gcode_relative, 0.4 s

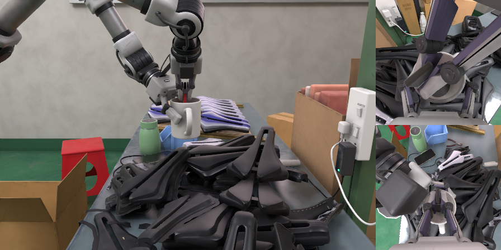R 688 53 312, -4 57 -82, 100 6 0, 7. L 698 28 257, 64 -51 -57, -62 -78 0, 77. Camera 704 -741 453, -1 96 -28, 100 1 0

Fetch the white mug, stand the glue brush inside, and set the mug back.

T1 G91 G1 X-0.1 Y0.0 Z0.3 A0.0 B0.0 C0.0 S28.3
T2 G91 G1 X0.0 Y0.0 Z0.0 A0.0 B0.0 C0.0 S67.4
